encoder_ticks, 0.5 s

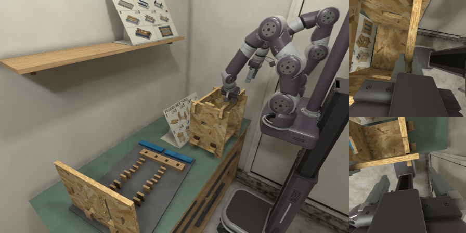R joints -14 -17 11 133 -4 44 16, 298 -141 1283, 17 0 -99, 0 -100 0, 94. L joints -4 8 20 127 -123 -39 44, 333 51 1188, 0 -52 -85, -100 1 -1, 18. Torso joints 899. Base. Camera 15 1048 1678, 52 -68 -52, -80 -60 0
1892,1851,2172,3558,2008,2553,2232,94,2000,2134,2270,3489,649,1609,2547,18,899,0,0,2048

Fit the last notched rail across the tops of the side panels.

1892,1852,2172,3557,2008,2554,2232,94,1998,2134,2281,3489,668,1622,2524,0,899,0,0,2048
